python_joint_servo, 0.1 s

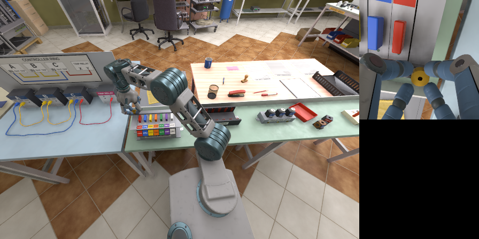R joints -1 -50 40 66 0 75 -3, 530 375 163, 0 0 -100, 59 81 0, 28, tips 0 -24 156, 23 0 157, 0 23 157, -24 0 156. Torso joints 575. Base. Camera 13 156 738, 59 -6 -81, -10 -99 0
arm.servo_j([-0.021, -0.867, 0.692, 1.147, 0.008, 1.307, -0.057])
arm.gripper.move(0.028)
arm.move_thumb(0.000, -0.024, 0.156)
arm.move_index(0.023, 0.000, 0.157)
arm.move_middle(0.000, 0.023, 0.157)
arm.move_ring(-0.024, 0.000, 0.156)
torso.move(0.575)
base.move(0.000, 0.000, 0.000)

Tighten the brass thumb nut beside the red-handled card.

arm.servo_j([-0.022, -0.867, 0.692, 1.146, 0.009, 1.307, -0.057])
arm.gripper.move(0.030)
arm.move_thumb(0.000, -0.025, 0.156)
arm.move_middle(0.000, 0.024, 0.157)
arm.move_ring(-0.025, 0.000, 0.156)
